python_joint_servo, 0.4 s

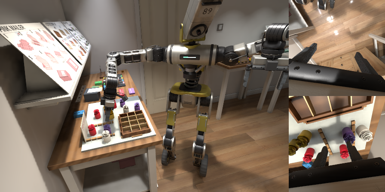R joints 90 62 -101 94 72 -79 89, 493 -389 105, 17 -23 -96, 81 59 0, 54. L joints -15 111 35 118 -63 97 -141, 330 331 303, 0 0 -100, 0 100 0, 110. Torso joints 406. Base. Camera 1065 116 597, -81 -37 -46, -38 92 -7
right.servo_j([1.575, 1.081, -1.756, 1.649, 1.258, -1.379, 1.562])
right.gripper.move(0.054)
left.servo_j([-0.256, 1.940, 0.616, 2.057, -1.094, 1.685, -2.466])
left.gripper.move(0.110)
torso.move(0.406)
base.move(0.000, 0.000, 0.000)

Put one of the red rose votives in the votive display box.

right.servo_j([1.538, 0.986, -1.749, 1.372, 1.172, -1.281, 1.422])
